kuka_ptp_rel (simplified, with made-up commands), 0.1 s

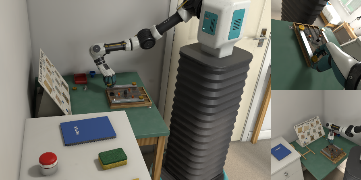R joints 34 30 47 55 -106 -124, 411 -419 60, 1 0 -100, -28 96 0, 27, tips 15 26 124, 23 70 126, 6 67 125, -10 40 66, -21 39 60. Torso joints 452. Base. Camera 1337 1000 978, -55 -68 -49, -80 60 6

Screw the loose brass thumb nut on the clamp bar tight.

PTP_REL {A1 0.30, A2 -0.17, A3 -0.50, A4 -0.72, A5 -0.23, A6 -1.14}
GRIP(26.0)
SET_index({index_x 0.4, index_y -0.9, index_z -0.2})
